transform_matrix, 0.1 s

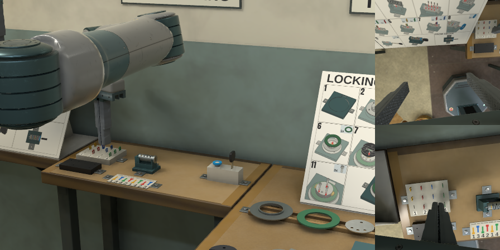R 724 -6 58, 0 0 -100, -34 -94 0, 1. L 613 272 306, 0 0 -100, 0 -100 0, 128. Camera -634 -754 590, 89 34 -31, 35 -94 -2
right matrix: 0.939 -0.343 0.001 0.724 -0.343 -0.939 -0.001 -0.006 0.002 0.000 -1.000 0.058; gripper: 0.001
left matrix: 1.000 0.002 -0.002 0.613 0.002 -1.000 -0.002 0.272 -0.002 0.002 -1.000 0.306; gripper: 0.128

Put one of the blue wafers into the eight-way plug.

right matrix: 0.628 -0.778 0.000 0.719 -0.778 -0.628 -0.002 -0.029 0.002 0.002 -1.000 0.072
left matrix: 1.000 0.003 -0.002 0.613 0.003 -1.000 -0.002 0.272 -0.002 0.002 -1.000 0.306
